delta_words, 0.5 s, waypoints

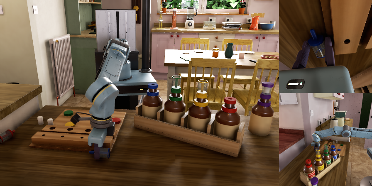R -128 440 668, -9 100 1, 8 -1 100, 36. Base. Camera 464, 0 35 94, 100 -1 0

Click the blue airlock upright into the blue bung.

R left 1 near 2 tipaway 0 close 10 B500500500
